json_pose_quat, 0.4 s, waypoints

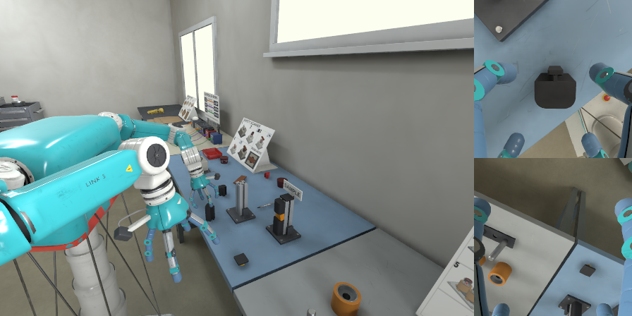R 420 -326 1088, 24 -3 -97, 0 100 -3, 126, tips 0 -73 123, 72 0 123, 0 72 123, -72 0 123. L 438 176 890, 25 -8 -96, 42 -89 19, 84, tips 0 49 123, 49 0 123, 0 -49 123, -49 0 123. Base. Camera 506 -726 1450, 7 93 -37, 100 -7 0
{"right": {"position": [0.420, -0.326, 1.088], "rotation": [0.122, 0.000, 0.992, -0.017], "gripper": 0.126, "thumb": [0.000, -0.073, 0.123], "index": [0.072, 0.000, 0.123], "middle": [0.000, 0.072, 0.123], "ring": [-0.072, 0.000, 0.123]}, "left": {"position": [0.438, 0.176, 0.890], "rotation": [0.071, 0.964, 0.227, 0.115], "gripper": 0.084, "thumb": [0.000, 0.049, 0.123], "index": [0.049, 0.000, 0.123], "middle": [0.000, -0.049, 0.123], "ring": [-0.049, 0.000, 0.123]}, "base": [0.000, 0.000, 0.000]}

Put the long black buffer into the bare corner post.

{"left": {"position": [0.425, 0.178, 0.856], "rotation": [0.074, 0.965, 0.219, 0.121], "thumb": [0.000, 0.049, 0.124], "index": [0.049, 0.000, 0.124], "middle": [0.000, -0.049, 0.124], "ring": [-0.049, 0.000, 0.124]}}
